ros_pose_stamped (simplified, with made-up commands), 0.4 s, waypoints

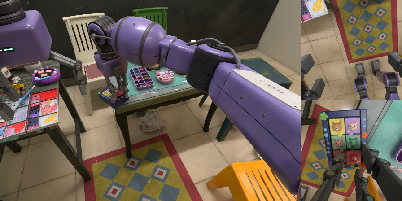R 804 -68 58, 0 -4 -100, 23 -97 4, 26. L 598 94 251, 0 0 -100, 0 -100 0, 128. Camera 289 -27 494, 67 -24 -70, -33 -94 0
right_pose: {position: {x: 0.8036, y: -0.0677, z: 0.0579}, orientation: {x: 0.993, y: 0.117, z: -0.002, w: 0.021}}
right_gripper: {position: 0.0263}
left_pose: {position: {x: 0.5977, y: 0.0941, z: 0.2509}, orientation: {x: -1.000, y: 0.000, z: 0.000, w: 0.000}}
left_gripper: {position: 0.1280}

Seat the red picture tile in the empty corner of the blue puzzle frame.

right_pose: {position: {x: 0.8038, y: -0.0689, z: 0.0538}, orientation: {x: 0.993, y: 0.117, z: -0.002, w: 0.021}}
right_gripper: {position: 0.0365}
left_pose: {position: {x: 0.5976, y: 0.0940, z: 0.2509}, orientation: {x: -1.000, y: 0.000, z: 0.000, w: 0.000}}
